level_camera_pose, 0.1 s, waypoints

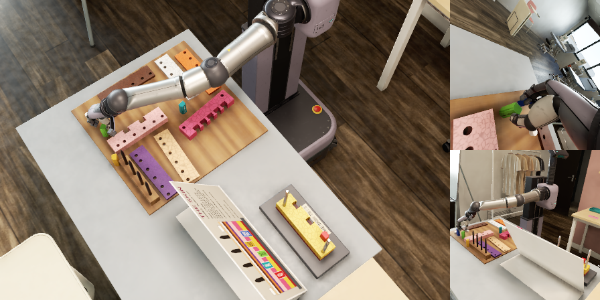R -440 1502 842, 0 100 0, -96 0 29, 30, tips 13 18 104, 17 61 105, 3 61 105, -11 61 102. Base. Camera 1576, -2 90 45, 100 2 0
R390876461500600500404500529030t500500500i500500500m500500500r500500500 B500500500

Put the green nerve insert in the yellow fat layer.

R390880460500600500404500529030t500501500r500499500
